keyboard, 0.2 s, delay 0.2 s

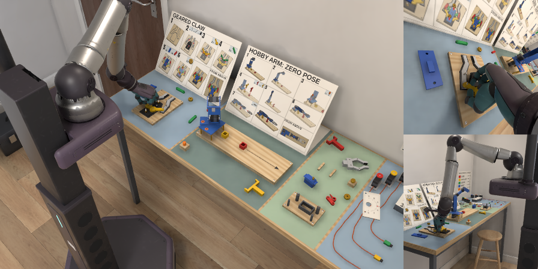R -274 1232 1397, 0 100 0, 99 0 13, 2, tips 17 34 107, 18 58 108, 7 45 63, -10 43 56, -22 42 51. Base. Camera 1248, -2 72 70, 100 3 0

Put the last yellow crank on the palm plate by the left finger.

> z8 index 0 1 0 middle 0 -1 3 ring 0 -1 3 little 0 -1 2
